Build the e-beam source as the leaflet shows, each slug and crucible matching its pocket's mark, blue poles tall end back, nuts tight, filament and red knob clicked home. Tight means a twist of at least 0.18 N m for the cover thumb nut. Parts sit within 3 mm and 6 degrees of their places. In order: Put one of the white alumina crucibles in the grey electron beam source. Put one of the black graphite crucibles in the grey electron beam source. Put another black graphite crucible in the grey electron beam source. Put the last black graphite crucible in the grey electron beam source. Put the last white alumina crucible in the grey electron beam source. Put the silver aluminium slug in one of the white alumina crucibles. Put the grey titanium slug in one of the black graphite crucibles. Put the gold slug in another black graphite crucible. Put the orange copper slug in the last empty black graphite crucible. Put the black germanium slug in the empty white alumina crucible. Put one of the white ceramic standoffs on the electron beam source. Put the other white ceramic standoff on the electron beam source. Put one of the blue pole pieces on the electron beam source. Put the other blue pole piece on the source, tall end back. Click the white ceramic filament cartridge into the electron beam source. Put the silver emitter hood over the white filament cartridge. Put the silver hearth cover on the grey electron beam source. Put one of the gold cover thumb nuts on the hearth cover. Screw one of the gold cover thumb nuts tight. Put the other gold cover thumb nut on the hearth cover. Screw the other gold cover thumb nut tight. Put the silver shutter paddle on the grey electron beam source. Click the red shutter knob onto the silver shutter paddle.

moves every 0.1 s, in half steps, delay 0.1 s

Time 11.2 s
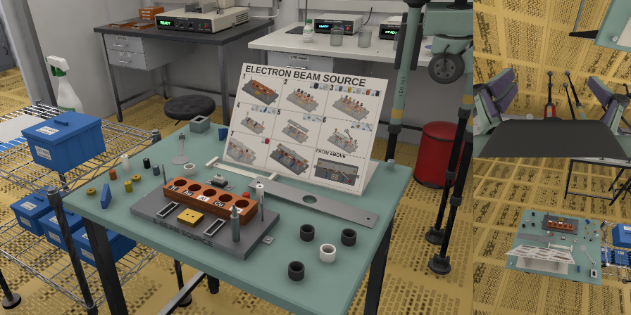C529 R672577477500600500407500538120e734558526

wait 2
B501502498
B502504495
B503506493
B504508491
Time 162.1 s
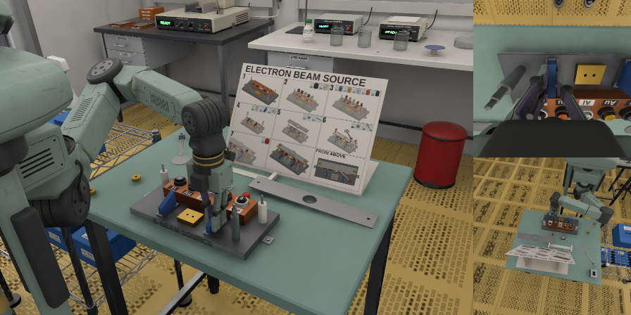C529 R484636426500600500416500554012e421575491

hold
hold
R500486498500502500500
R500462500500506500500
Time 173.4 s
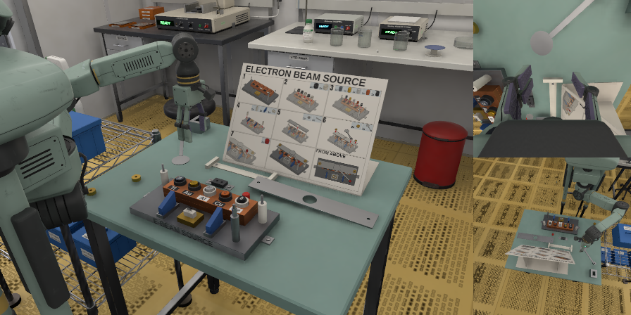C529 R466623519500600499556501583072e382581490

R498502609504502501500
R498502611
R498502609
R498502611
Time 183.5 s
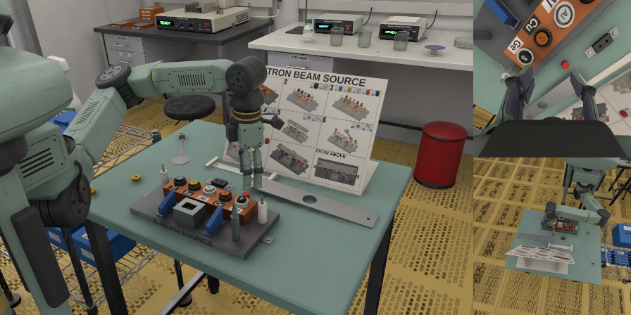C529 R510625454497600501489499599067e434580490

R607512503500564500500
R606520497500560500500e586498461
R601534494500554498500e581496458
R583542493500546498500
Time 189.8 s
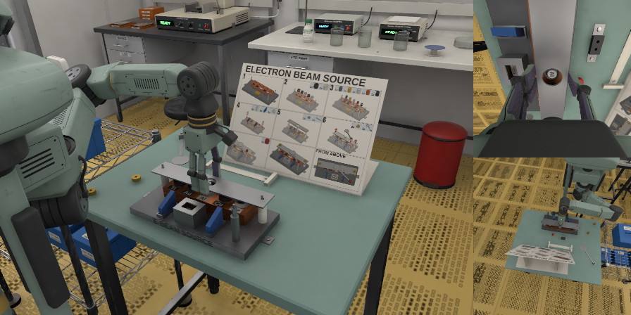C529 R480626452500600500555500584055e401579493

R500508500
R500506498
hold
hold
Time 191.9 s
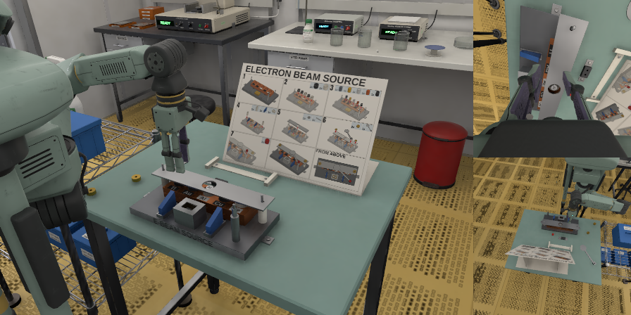C529 R461614457500600500533500595040e382575488

R399522528500462500500e372510432
R404524527500462502500e385514426
R404526527500462502500e389506408
R404524527500464502500e398512404
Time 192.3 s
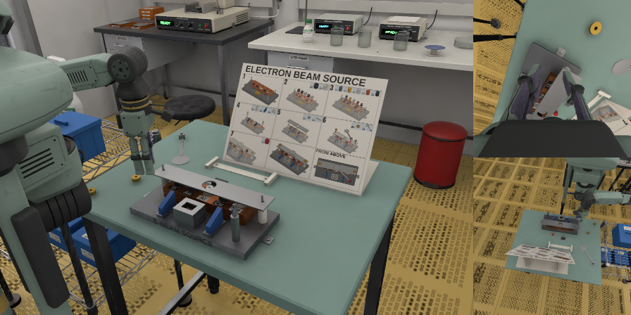C529 R440619463501600500505500600040e354578474

R401524529500462502500e405504389
R399526528500464502500e417508385
R401526529500466502500e431512388
R401528529500466500500e446506384
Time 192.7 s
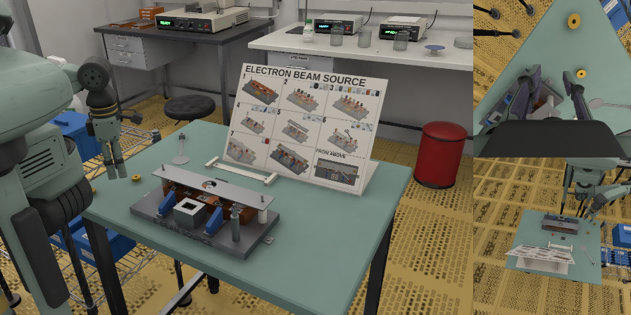C529 R418624469500600500478500598040e334580450

R403534529500468500500e454516394
R416540525502474502500
R442544516502482502500
R470538509502490502500
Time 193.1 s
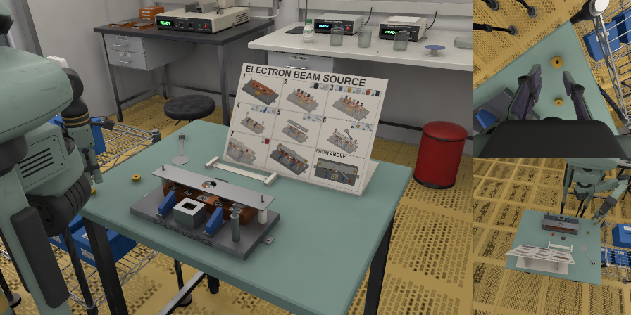C529 R399632474501600500458500591040e324585429

R489520504
R498504502
R500500500500500500500
hold
hold
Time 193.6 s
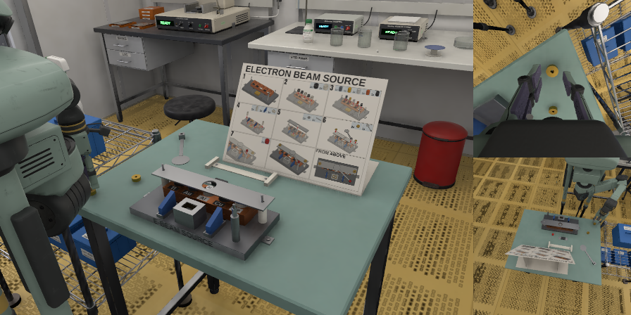C529 R397636475500600500455500589040e322588425

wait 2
R500514500
R500530500
R500532500
R500524500500500500480
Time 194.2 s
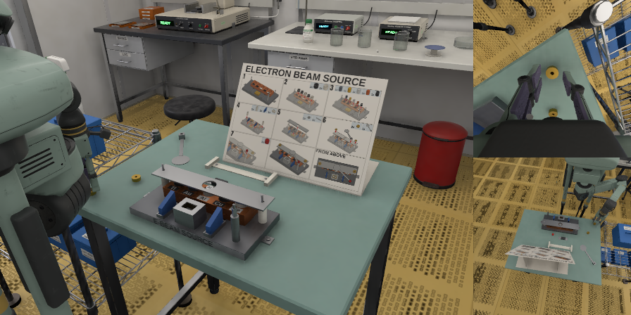C529 R397640475500600500455500589040e322591425

R500512500
R500504500
hold
hold
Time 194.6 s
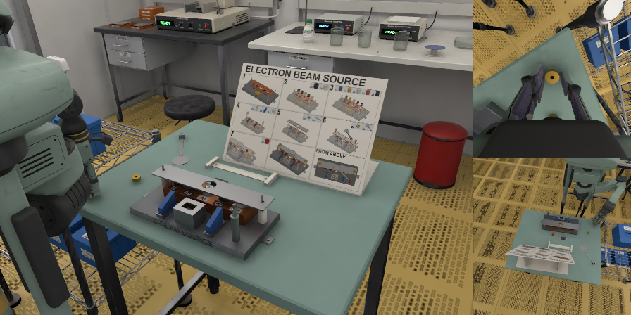C529 R397643475500600500455500589028e322592425

hold
R502496500500498500500
R508478499500486500500
R520456500500470500500
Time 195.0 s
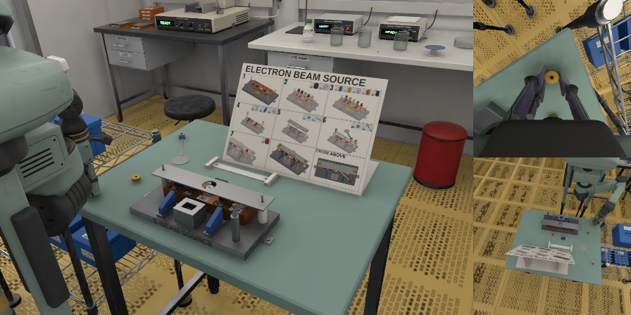C529 R397642475500600500454500589024e322590426

R543446498500446500500
R564446495500426500500
R574454495500418500500e540416546
R574462495500414498500e540446556
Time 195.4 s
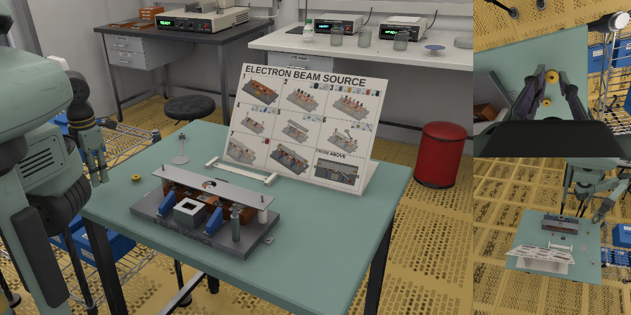C529 R407631474499600500420499560024e329573434

R570468497500414498500e537474564
R568470496498416498500e538490572
R568470496498414498500e542494573
R568470496500412500500e547496576
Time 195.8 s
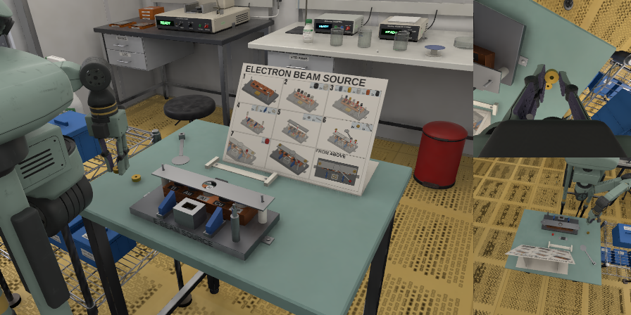C529 R423623474500600500400500501024e338569449

R568472496500416500500e554492571
R574470495500416498500e560490570
R578474496500418498500e570494574
R576484496500426500500e572498570
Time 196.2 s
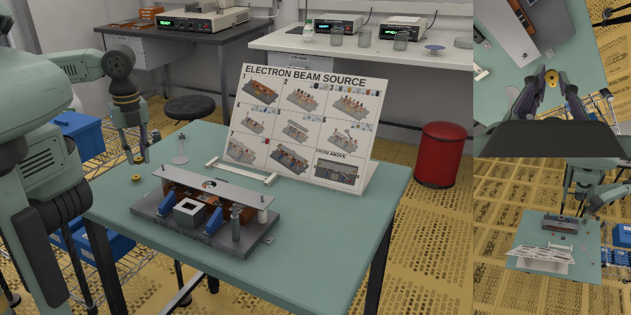C529 R436618473500600500414500448024e347567460

R558502496500446500500e553492542
R535514496500464498500e529490518
R514512499500482498500
hold
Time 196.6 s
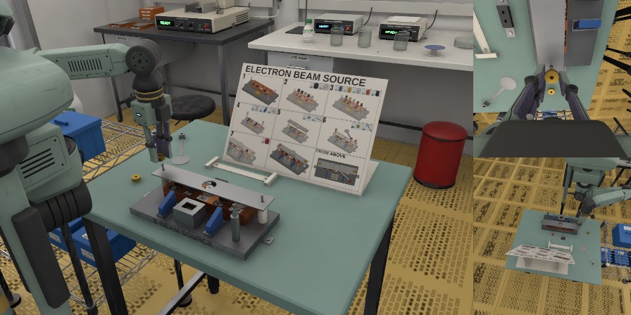C529 R449617472499600500443500418024e359565471

hold
hold
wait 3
R500502500
R500506500
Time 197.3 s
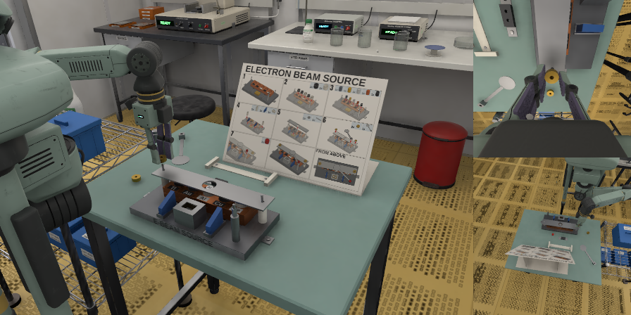C529 R449618472500600500445500416024e359565471

R498508500
R498510500
R500510500
R500510500
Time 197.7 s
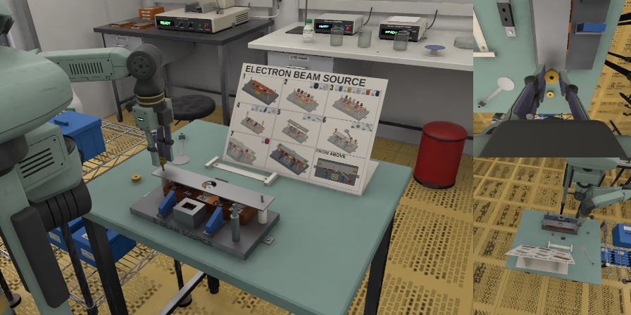C529 R449620472500600500445500416024e359566471

R500510500
R500510500
R500510500
R500510500
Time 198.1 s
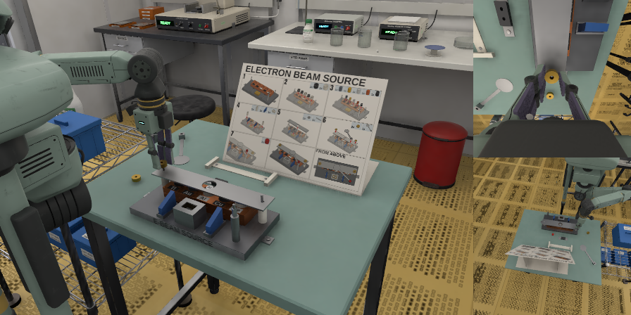C529 R449622472500600500445500416024e359566471

R500506500
R500502500
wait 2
R500502500500544500506
R500502500500588500500
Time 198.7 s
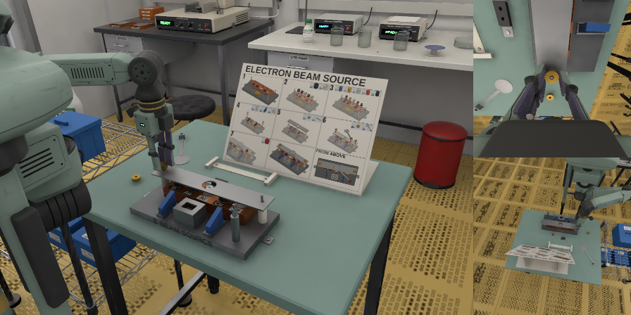C529 R449623472500600500442500419024e359568472

R500502500500604500500e508566536
R500502500500606500500
R500502500500608500500e507534518
R500502500500608500500e503514507
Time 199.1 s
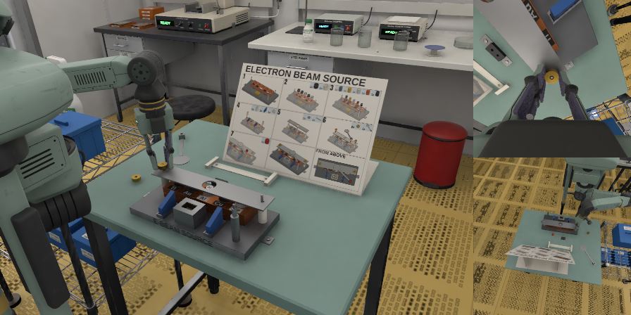C529 R449623472500600500404500472024e360578478

R500502498500608500500e502504502
R500502498500608500500e498496498
R500502498500606500500e500500500
R500502498500610500500e500502500
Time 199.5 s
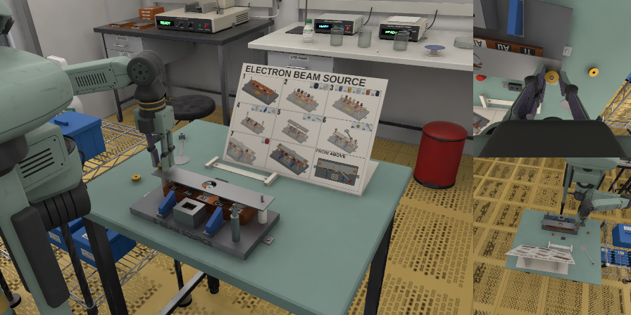C529 R449623472500600501418500557024e360580479

R500502498500608502500e500498500
R500502498500606502500e503506505
R500502498500606502500e502502502
R498502498500608500500e497494495
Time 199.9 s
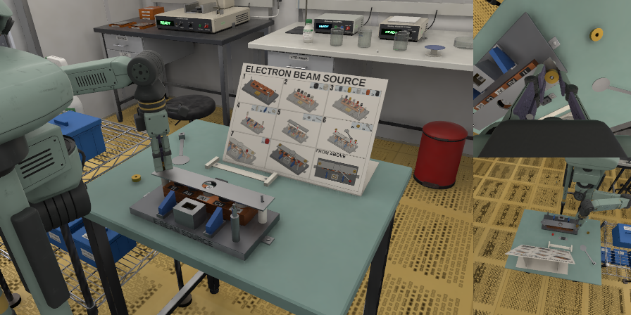C529 R449623472500600501483499599024e361580479

R498502498498608500500e498500498
R498502498500608502500e500498500
R498502498500608502500e504502503
R498502498500604502500e502502502
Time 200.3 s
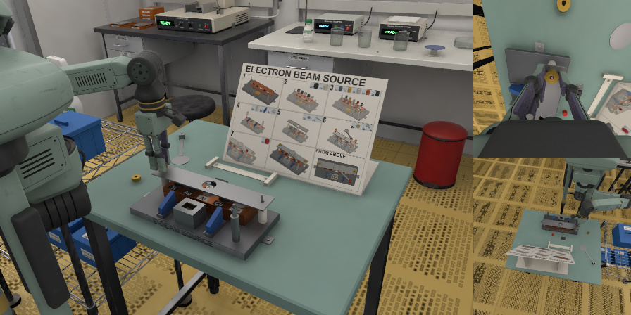C529 R449623472500600500552499585024e360580478

R498502498500606500500e500502500
R498502498500608502500e500498500
R498502498500608502500e500498500
R498500500500608502500e498498500
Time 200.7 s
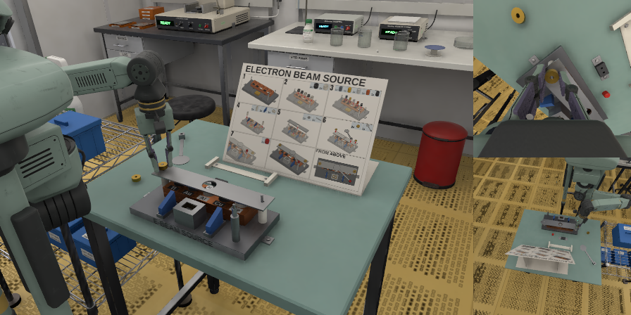C529 R449623472500600500599500514024e360580479

R498500500500608500500e502506502
R498500500500608502500e500498500
R498500500500608502500e502502502
R498500500500606500500e500502500
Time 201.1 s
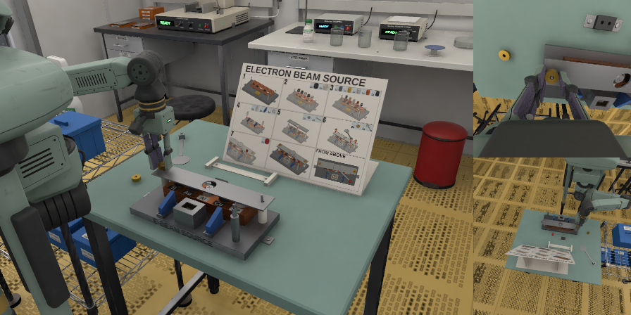C529 R449623472500600500579500438024e361580479

R498500500500606500500
R498500500500600500500e513540519
R498500500500562500500
hold
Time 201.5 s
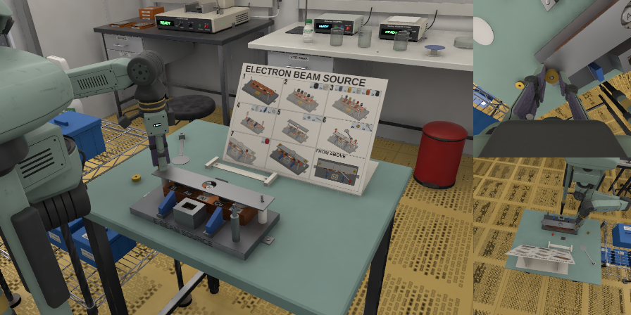C529 R449623472500600500517500402024e362586482

R500500500500504500500
hold
hold
R500500500500498500510
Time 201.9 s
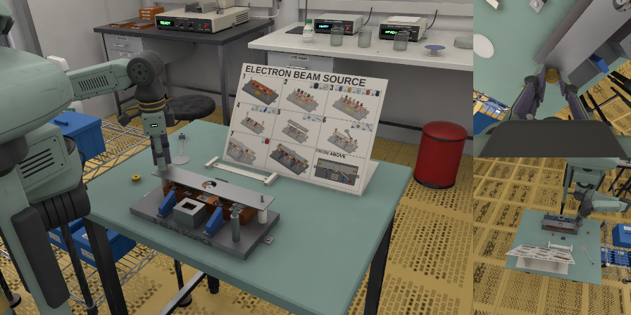C529 R449623472500600500513500401024e362586482

R500500500500498500507
hold
hold
R500500500500494500500
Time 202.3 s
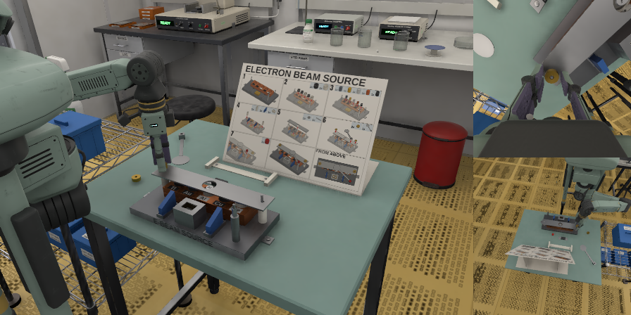C529 R449623472500600500514500401031e362586482

R500500500500456500500
R500500500500414500500
R498500500500394500500e485440469
R498500500500394500500
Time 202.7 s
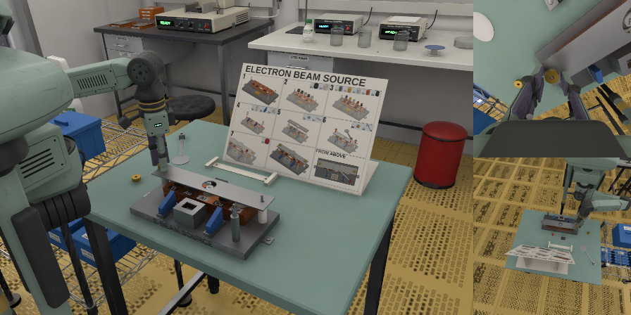C529 R449623472500600500554500416031e360578478

R500500500500394500500
R500500500500394500500e495466481
R500500500500392500500e499492496
R500500500500392498500e499496496
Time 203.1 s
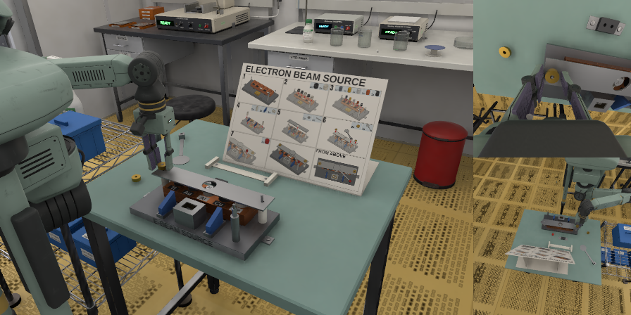C529 R449623472500600500598501479031e359570474

R502500500500390498500e498500500
R500500500500392500500e499506504
R500500500498390500500e501508504
R500500502500394500500e500502500
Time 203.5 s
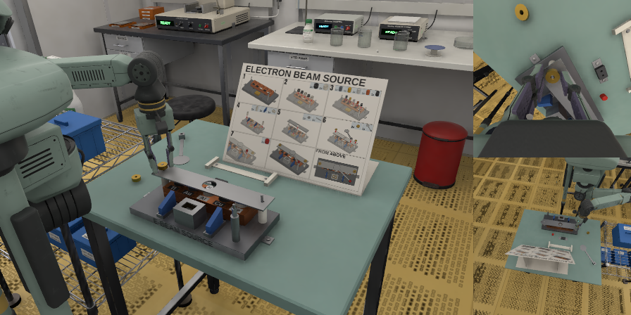C529 R449623472500600500587500549031e359571474

R500498500500392500500e500498500
R500500500500394500500e500498500
R500500500500390500500e500500500
R500500500500392500500e500500498
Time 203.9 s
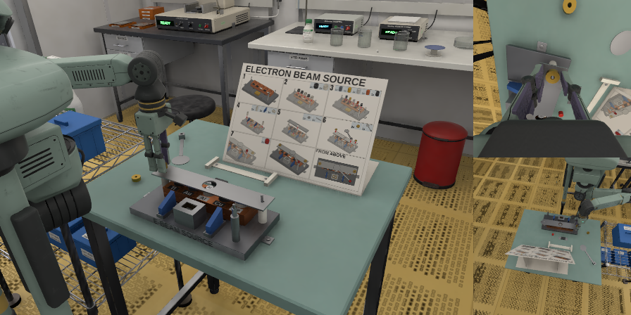C529 R449623472500600500526500597031e359570474

R500500500500392500500e498498498
R500500500500392500500e500500500
R500500500500392500500e500500500
R500500500500394500500e500498500
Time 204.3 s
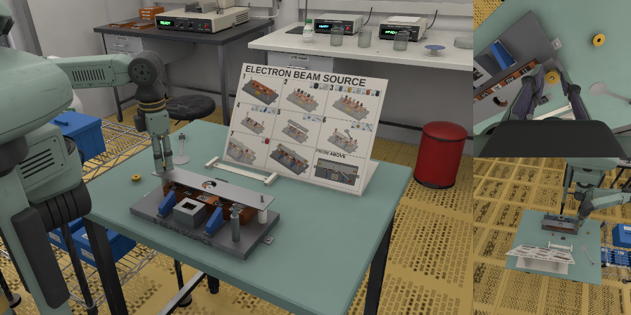C529 R449623472500600500440500580031e359570473

R500500500500392500500e500500500
R500500500500392500500e501508504
R500500500500390500500e500500500
R500500500500392500500e500496498
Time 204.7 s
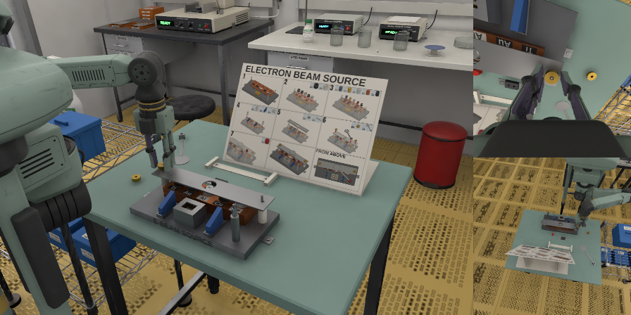C529 R449623472500600500401500511031e359570473

R500500500500392500500e502504502
R500500500500402500500e499494496
R500500500500438500500
R500500500500476500500
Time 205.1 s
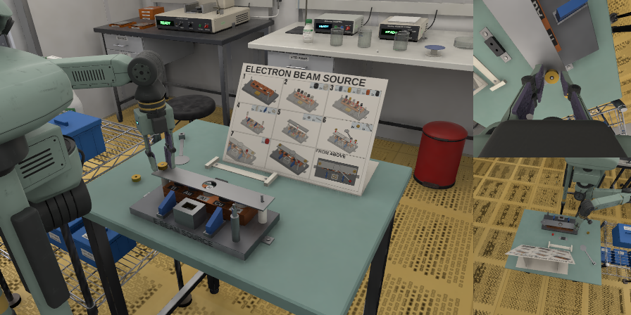C529 R449623472500600500416500446031e359570473

hold
R500500500500500500490
hold
hold
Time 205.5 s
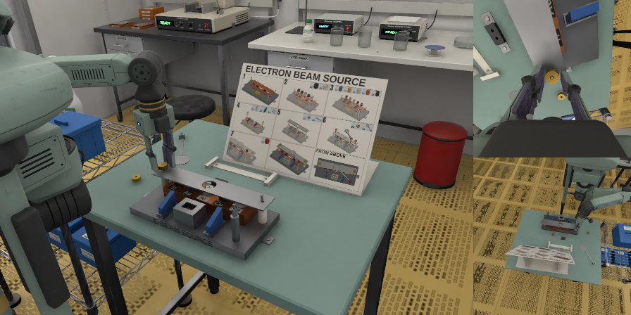C529 R449623472500600500422500438031e358568472

hold
R500500500500508500500
R500500500500546500500
R500500500500588500496
